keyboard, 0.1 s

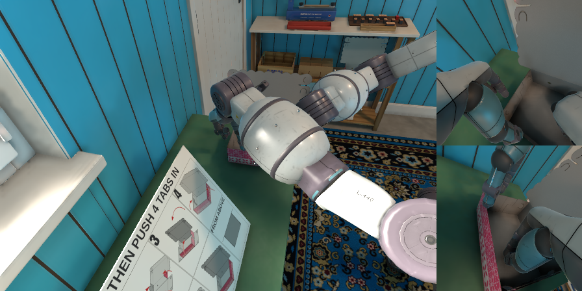R 128 631 641, -1 100 1, -63 -1 78, 0, tips 18 51 152, 26 62 154, 9 56 78. L 3 568 643, 23 97 -2, 62 -16 -77, 47, tips 21 -12 154, 21 -104 155, 8 -54 93. Base. Camera 1391, -5 68 74, 100 8 0

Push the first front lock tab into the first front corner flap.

L> a1 f9 s10 k1 q1 x1
